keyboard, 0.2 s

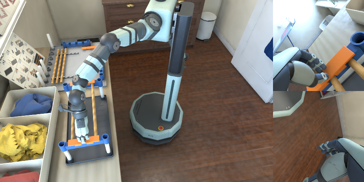R 375 1296 1514, 28 84 46, -96 25 13, 81, tips 13 -10 103, 18 89 104, 3 90 105, -11 90 102. L -251 837 472, 0 100 1, -20 -1 98, 5, tips 12 -30 105, 20 -48 105, 5 -48 105, -8 -34 56. Base. Camera 1854, 0 74 67, 100 0 0

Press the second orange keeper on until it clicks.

L> f1 s1
